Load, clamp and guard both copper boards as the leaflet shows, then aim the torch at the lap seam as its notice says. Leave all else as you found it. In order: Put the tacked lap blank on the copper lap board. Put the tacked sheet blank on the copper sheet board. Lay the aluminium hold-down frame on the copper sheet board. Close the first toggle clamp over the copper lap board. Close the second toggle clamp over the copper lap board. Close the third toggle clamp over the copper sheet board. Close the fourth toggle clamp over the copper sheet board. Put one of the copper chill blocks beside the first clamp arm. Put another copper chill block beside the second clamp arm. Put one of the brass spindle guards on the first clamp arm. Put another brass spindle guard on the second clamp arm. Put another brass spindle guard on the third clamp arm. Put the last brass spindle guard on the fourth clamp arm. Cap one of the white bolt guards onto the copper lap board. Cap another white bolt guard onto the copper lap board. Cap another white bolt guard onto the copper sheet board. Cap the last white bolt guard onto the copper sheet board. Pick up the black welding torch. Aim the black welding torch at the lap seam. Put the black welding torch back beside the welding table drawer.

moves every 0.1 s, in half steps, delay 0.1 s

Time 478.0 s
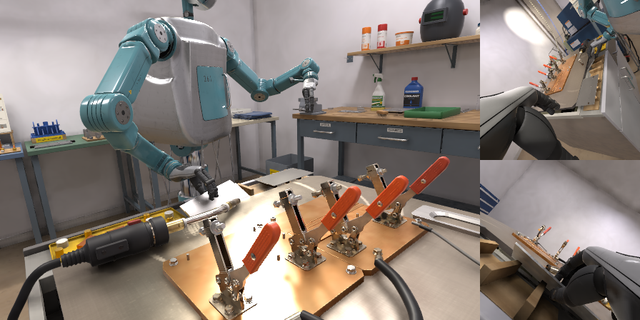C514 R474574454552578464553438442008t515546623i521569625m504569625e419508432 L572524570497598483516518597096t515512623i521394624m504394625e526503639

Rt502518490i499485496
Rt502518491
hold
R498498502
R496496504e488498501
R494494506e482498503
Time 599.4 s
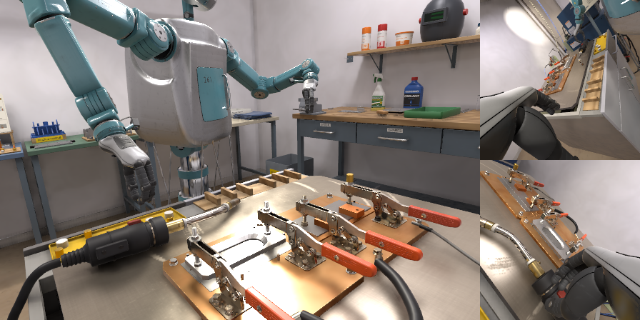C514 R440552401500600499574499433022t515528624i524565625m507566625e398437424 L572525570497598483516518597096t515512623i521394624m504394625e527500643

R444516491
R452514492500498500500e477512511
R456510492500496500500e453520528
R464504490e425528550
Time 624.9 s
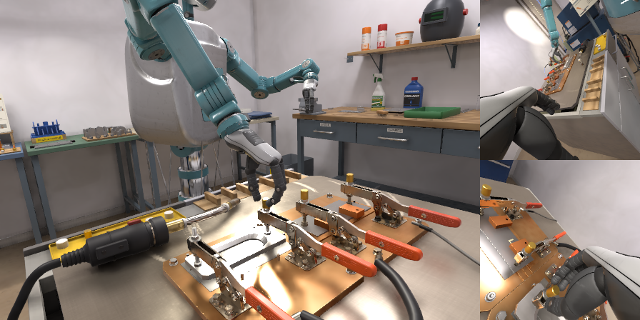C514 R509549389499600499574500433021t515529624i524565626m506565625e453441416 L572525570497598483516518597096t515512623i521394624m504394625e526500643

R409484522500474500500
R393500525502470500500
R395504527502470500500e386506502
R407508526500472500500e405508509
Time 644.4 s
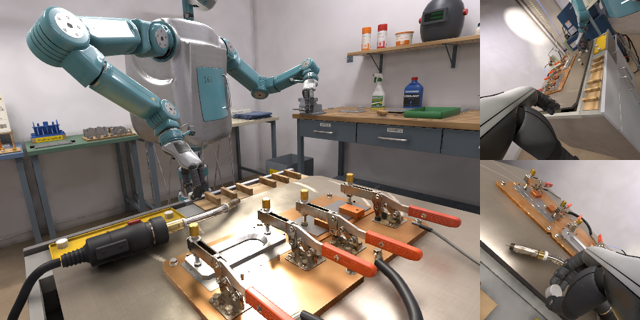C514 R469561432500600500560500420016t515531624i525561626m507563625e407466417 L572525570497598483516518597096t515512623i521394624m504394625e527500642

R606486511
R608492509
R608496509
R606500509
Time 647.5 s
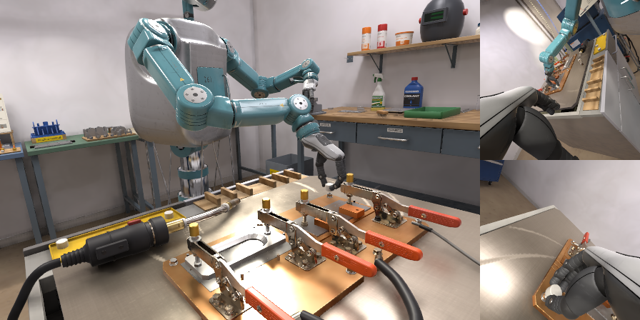C514 R557564440500600500561500420014t516532624i525560626m506562625e471508443 L572525570497598483516518597096t515512623i521394624m504394625e526500643

R500518500
R500516500
R500514500
R500514500
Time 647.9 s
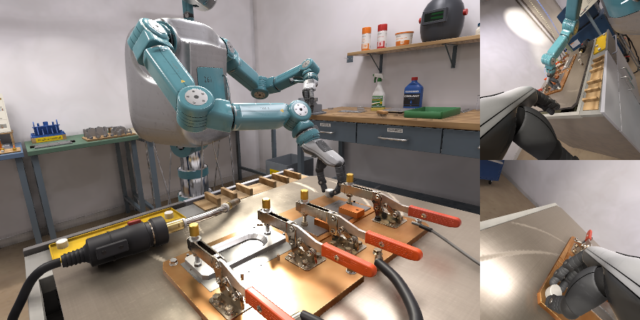C514 R557568440500600500561500420014t516532624i525560625m506562625e471509444 L572525570497598483516518597096t515512623i521394624m504394625e526500643

R500514500
R498514500
R498514500
hold
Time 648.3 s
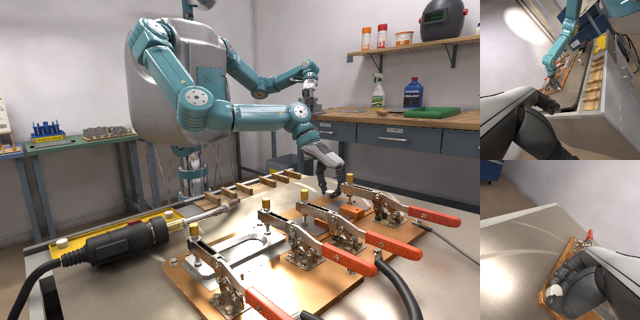C514 R557569440501600500561500420014t516531624i525559625m506561624e471510445 L572525571497598483516518597096t515512623i521394624m504394625e526500643

hold
R498506502t501514496i498493498m500494498
R498500502t501500500i500499500m500499500
R500500500t500499500i500501500m500501500
R500498500t500499500i500501500m500501500
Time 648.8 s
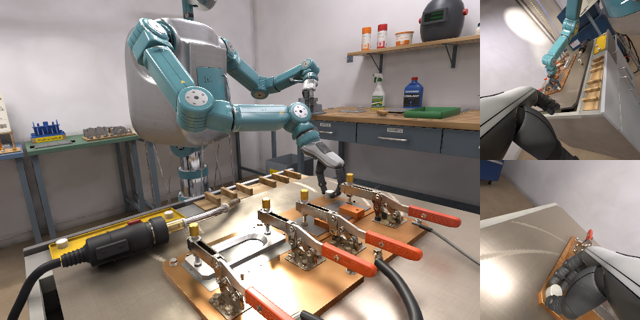C514 R557569440500600500561500420016t516530624i525561626m506562625e471510444 L572525570497598483516518597096t515512623i521394624m504394625e526500643

R500494502t500499500i500502500m500502500
R498486502t500498500i500502500m500503500
R496462500t500495500i500508499m500507500
R486444499i499508499m500507500e487482473
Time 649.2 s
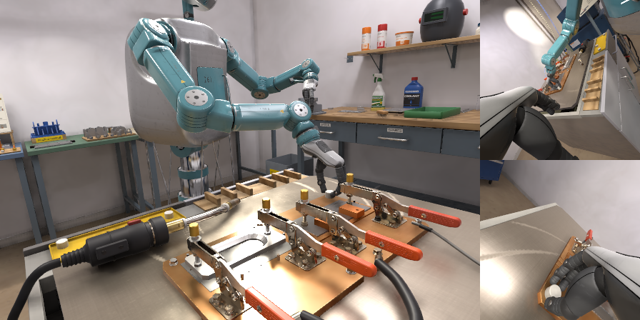C514 R557568440500600500561500420021t516528624i525563626m506565625e470509444 L572525570497598483516518597096t515512623i521394624m504394625e527500643

R450454498i499505500m500503500
R414478500i499501500
R394494499
R390498499
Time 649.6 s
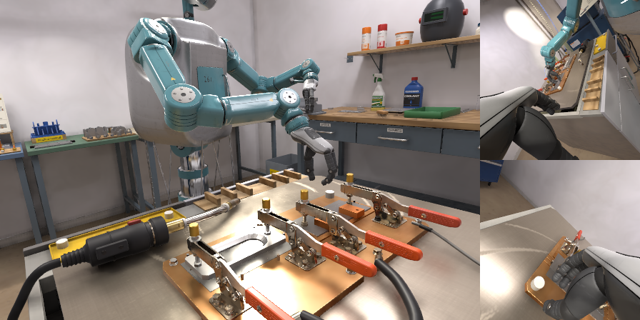C514 R547559440501600500561500420031t516524624i524570625m506570625e462508437 L572525570497598483516518597096t515512623i521394624m504394625e526500642

R390500499e408488459
R390502499e410478462
R388504499
R390502499
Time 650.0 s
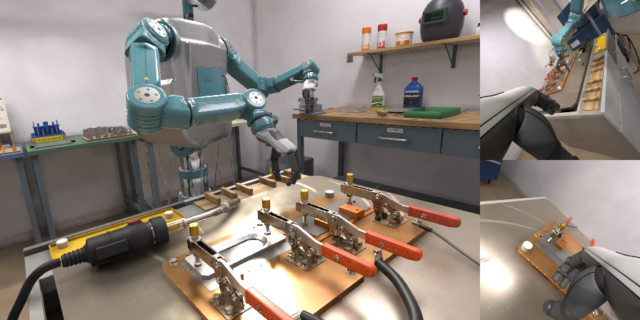C514 R524558440501600500561499421031t516524624i524570625m506570625e442506428 L572525570497598483516518597096t515512623i521394624m504394625e526500643

R390502499
R390502499
R392504499
R392508499
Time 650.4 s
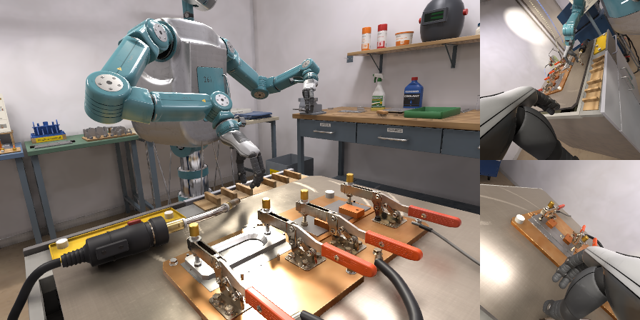C514 R500559440501600500561500420031t516524624i524570625m506570625e422497423 L572525570497598483516518597096t515512623i521394624m504394625e526500643

R392514499
R394520499
R394524499
R394524499
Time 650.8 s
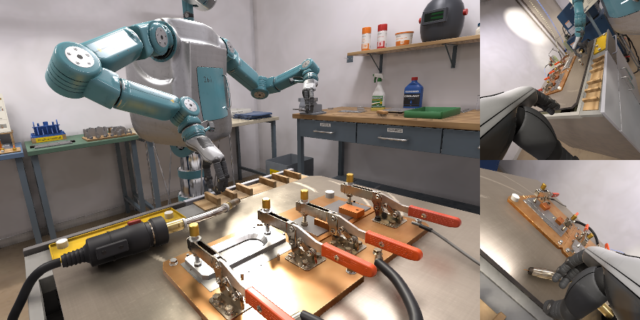C514 R477561439501600500561500420031t516524624i524570625m506570625e409481419 L572525570497598483516518597096t515512623i521394624m504394625e526500643

R396526499
R400526499
R416520500
R440514499
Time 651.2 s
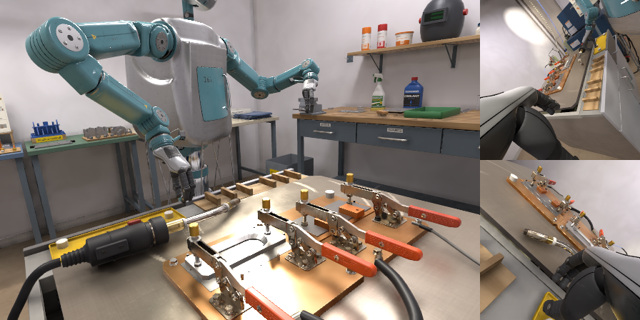C514 R455567439501600500561500421031t516524624i524570625m506570625e405469418 L572525570497598483516518597096t515512623i521394624m504394625e526500643

R468508500
hold
hold
hold
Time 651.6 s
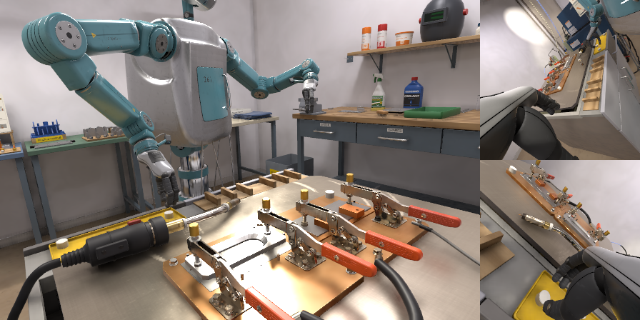C514 R446568439500600500561500421031t516524624i524570625m506570625e404467418 L572525570497598483516518597096t515512623i521394624m504394625e526500642

R502522498
R502542498498500502500
R502542498
R500530500
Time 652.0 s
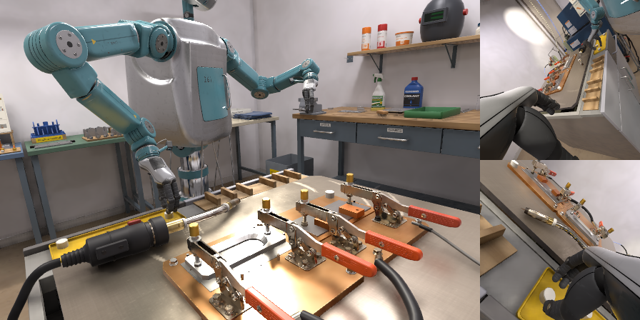C514 R447574439499600500561500420031t516524624i524570625m506570625e403471419 L572525570497598483516518597096t515512623i521394624m504394625e526500643

R500516500
R500506500
hold
hold
Rt500503500i500498500m501498500
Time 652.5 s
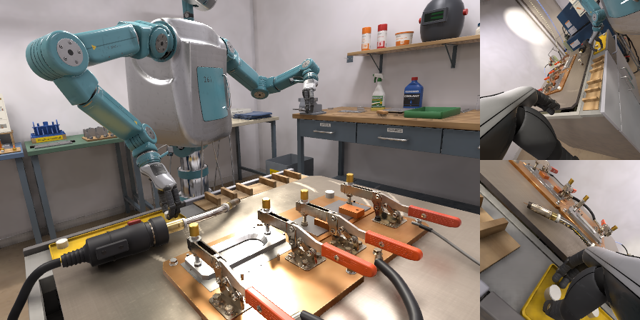C514 R447577439499600499561500420031t516524624i524570625m506570625e403475420 L572525570497598483516518597096t515512623i521394624m504394625e526500643

Rt500505500i500496500m501496500
R500500502
Rt499504500i500496500m500496500
Rt499504500i500496500m500496500
Rt500504500i500496500m500496500
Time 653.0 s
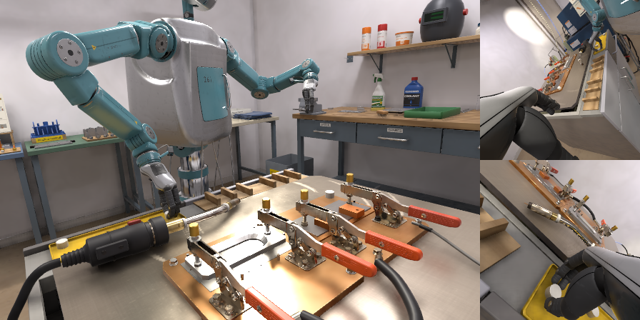C514 R447577439499600499561500420022t515529624i524566625m507566625e403475420 L572525570497598483516518597096t515512623i521394624m504394625e526500643

Rt500499500i500496500m500501500
Rt500503499i499500500m500499500
Rt501508498i499498499m499497499
Rt501512497i499497499m499495499
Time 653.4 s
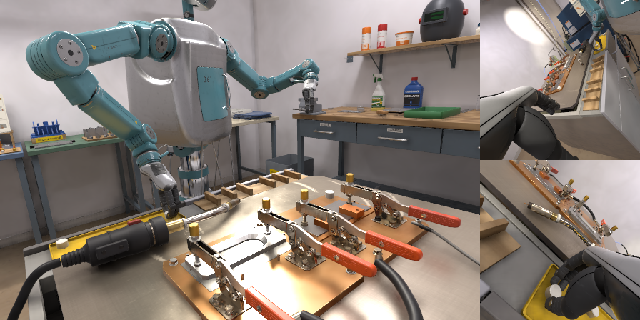C514 R447577439499600499561500420019t515529625i524563625m507564625e403475420 L572525570497598483516518597096t515512623i521394624m504394625e526500642

R502496498t501508498m500497499
R504470498m500496499
R512444493502500498500t500507498i499495499
R541440480t500508498m500496498
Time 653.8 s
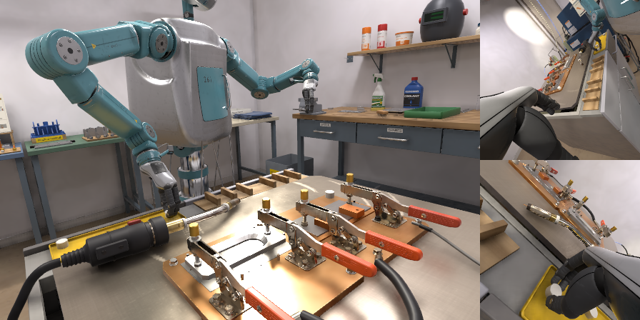C514 R447576439499600499561500420017t515532624i524564625m506564625e403473419 L572525570497598483516518597096t515512623i521394624m504394625e526500642

R572452467
R588460460t500509497m500496498
R592464456
R596470457
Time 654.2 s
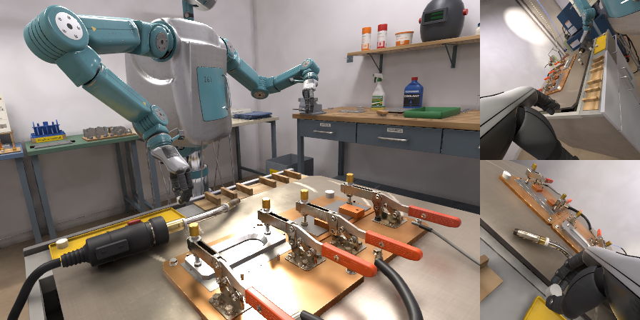C514 R460564433500600500561500420017t515532624i523563625m506563625e406465417 L572525570497598483516518597096t515512623i521394624m504394625e526500643

R598478457
R598486457i500495498m500495498
R598494455t501510497e528564503
R598498455i499495498e538566504
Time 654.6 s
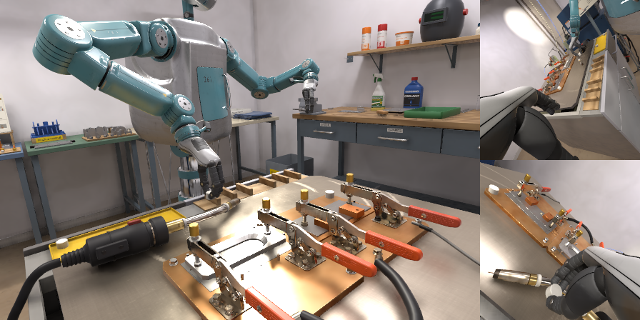C514 R481559423500600501561501420016t515532624i524563625m506563625e409472417 L572525570497598483516518597096t515512623i521394624m504394625e526500643

R598500455t501511497e548566506
R596502455
R594502457
R580500464
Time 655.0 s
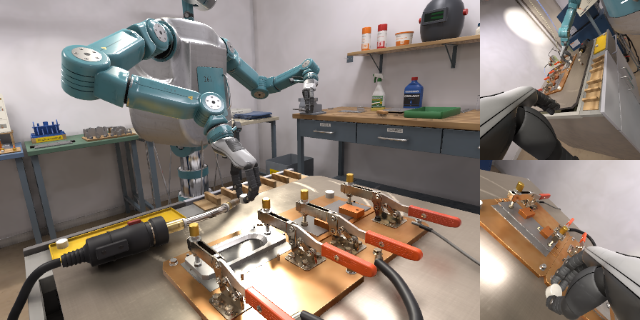C514 R500559415500600501561501420016t515532624i524563625m507563625e419486418 L572525570497598483516517597096t515512623i521394624m504394625e526500642

R559500473
R533502486
R510502494
hold
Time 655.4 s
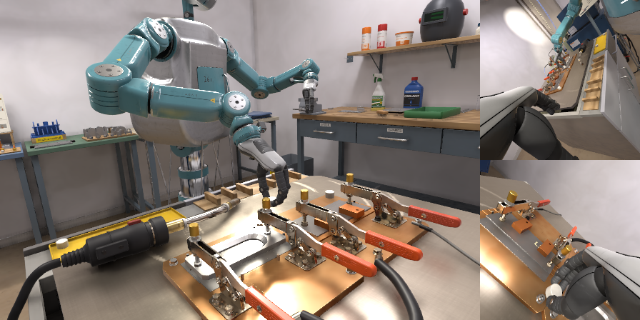C514 R515559408500600501561501420016t515532624i524563625m507563625e429494420 L572525570497598483516518597096t515512623i521394624m504394625e526500642

hold
R498512502t501513496i499493498m500493498
R498524502t502521493i499489497m499490496
R498528502t503525491i498487496m499488495
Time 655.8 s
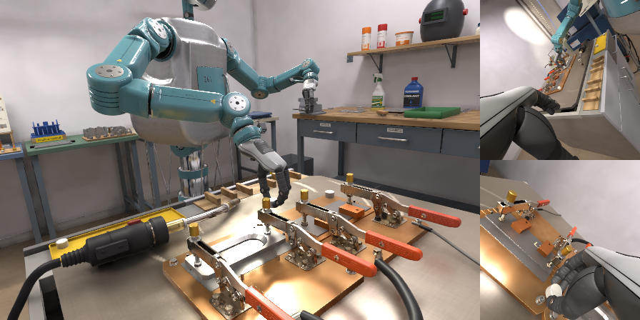C514 R515560408500600500561500420016t515532624i524563625m507563625e429494420 L572525570497598483516518597096t515512623i521394624m504394625e526500642

R498526502
R500522502m500487495
R500520500
R500518498
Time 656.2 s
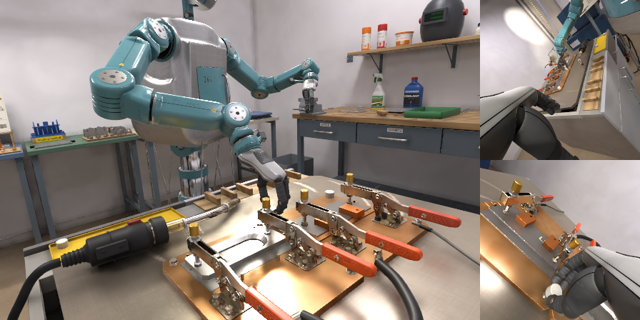C514 R515565408500600500561500421015t515533624i524563625m506563625e429497422 L572525570497598483516518597096t515512623i521394624m504394625e526500642

R500518500
R500514500
R500512500
R500514500
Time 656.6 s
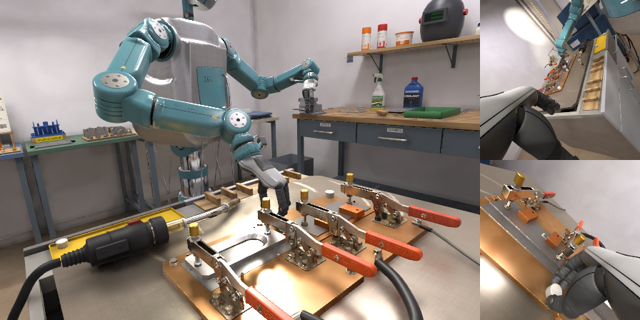C514 R515569408500600500561500420015t515533624i524562625m507563625e430498423 L572525570497598483516518597096t515512623i521394624m504394625e526500642

R498516500
hold
hold
R498506500t501513496i499494498m499494498
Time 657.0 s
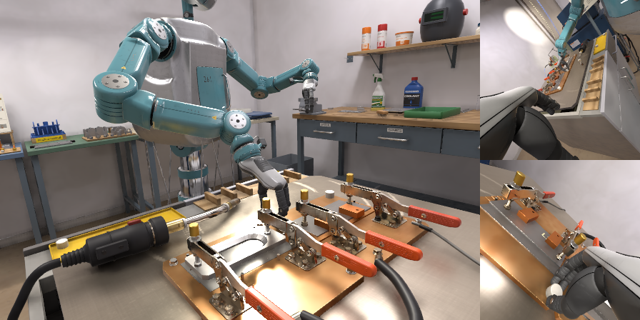C514 R515569408501600500561499420015t515532624i524562625m507562625e430499423 L572525571497598483516518597096t515512623i521394624m504394625e526500642

R498500500502500502500t500501500i500500501m500499500
R500500500t500499500i500501500m500501500
R500500500t500499500i500501500m500502500
R500496500t500499500i500502500m500502500
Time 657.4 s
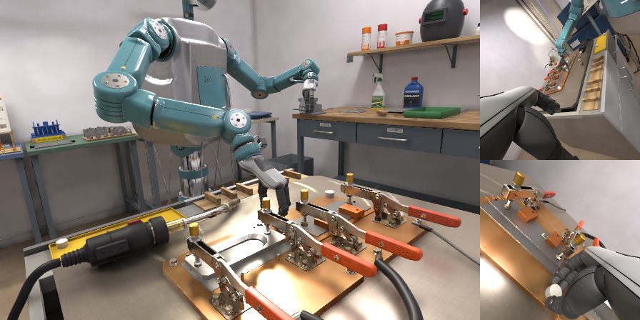C514 R515569408500600500561500421017t515530624i524563626m506563625e430498423 L572525570497598483516518597096t515512623i521394624m504394625e526500642

R498486500t500498500i500503500m500503500
R496460500t500494500i500506500m500505500
R488438501500496500500t500495500m500504500
R456440506500474500500i500502500e447424469
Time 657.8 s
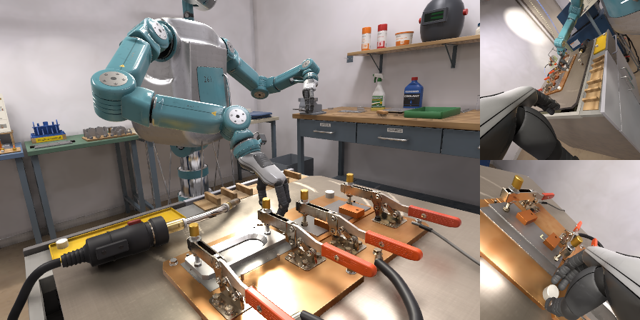C514 R515565408500600501561501420025t515527624i524567625m506567625e429497422 L572525570497598483516518597096t515512623i521394624m504394625e526500642

R421454510500450500500
R401466513500440500500
R395472515502438500500
R393482517502438500500
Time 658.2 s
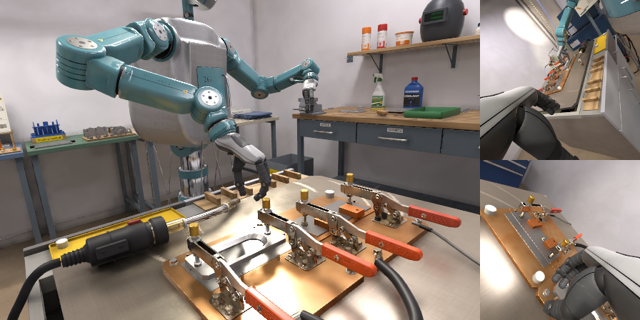C514 R501554409500600500581500442030t514524624i524569625m506569625e414476416 L572525570497598483516518597096t515512623i521394624m504394625e526500642

R393492517502438500500
R391498515502438500500
R387500515502438502500
R387504517502436502500
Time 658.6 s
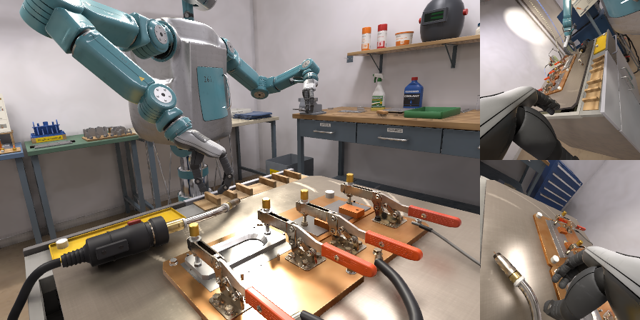C514 R478552413500600500599500483030t514524624i524569625m506569625e406450417 L572525570497598483516518597096t515512623i521394624m504394625e526500642

R387510517502436500500
R391524515500438500500
R395538513500438502500
R401550513502436502500
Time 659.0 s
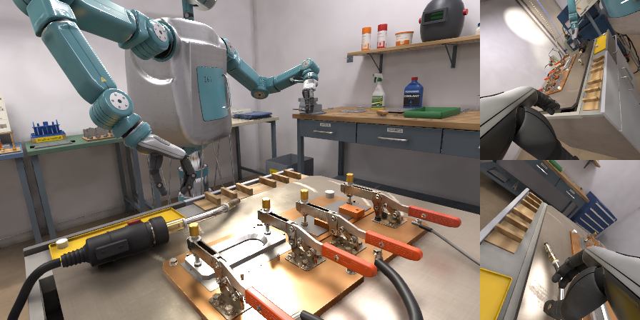C514 R455554416501600500596500529030t514524624i524569625m506569625e401444420 L572525570497598483516518597096t515512623i521394624m504394625e526500642

R407558514502438502500
R427556511500448502500
R448548507500462502500
R472528505500478500500
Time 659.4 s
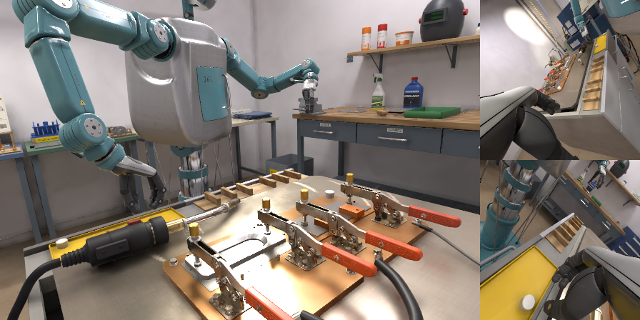C514 R437565419500600500575500567030t514524624i524569625m506569625e403451418 L572525570497598483516518597096t515512623i521394624m504394625e526500642

R490510502
hold
hold
R498522500
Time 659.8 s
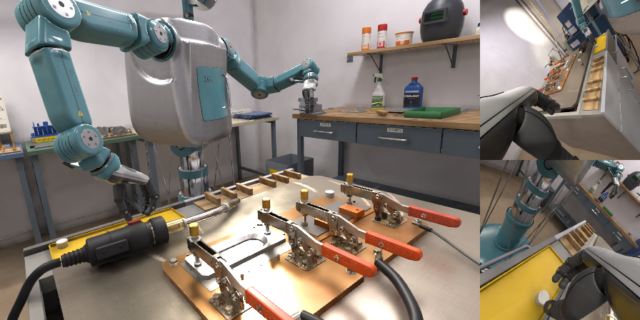C514 R433568419500600500568500574030t514524624i524569625m506569625e404454418 L572525570497598483516518597096t515512623i521394624m504394625e526500642

R496540500500500502500
R498542500
R500532500
R500518500
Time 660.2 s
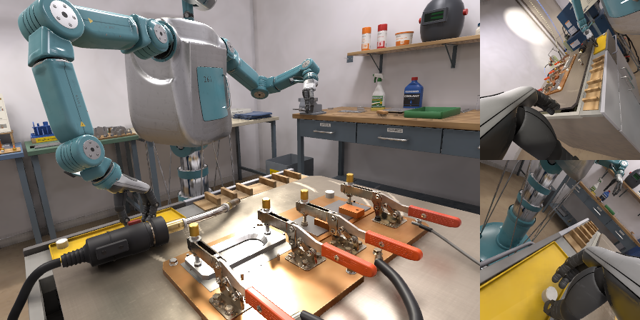C514 R432575419500600500568500574030t514524624i524569625m506569625e405460417 L572525570497598483516518597096t515512623i521394624m504394625e526500642

hold
hold
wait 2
Rt501504500i500497500m500497500
Rt501506500i500495500m500495500
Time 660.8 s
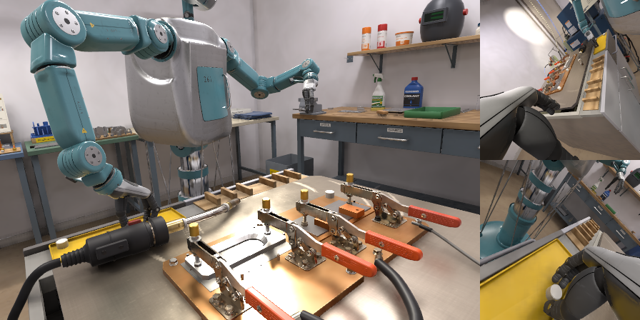C514 R432577419499600500568500574030t515524624i524569625m506569625e405462417 L572525570497598483516518597096t515512623i521394624m504394625e526500642

Ri500495500
Rt500505500i500495500m500495500
Rt500504500i500495500m500495500
Rt500499500m500501500
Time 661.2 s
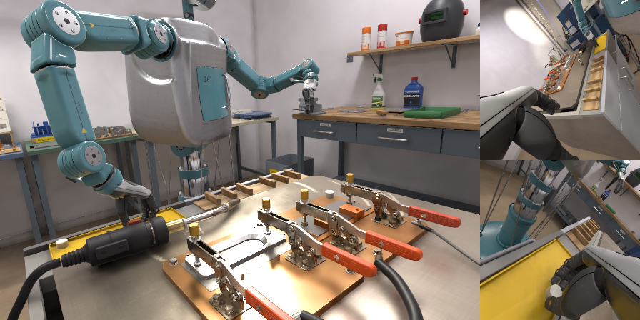C514 R432577419500600500568500574020t515530625i524564626m506565625e405462417 L572525570497598483516518597096t515512623i521394624m504394625e526500642

Rt500505498i499498499m500498499
Rt501510497i499497499m500496498
R500496500i499498499
R502472500i500496499
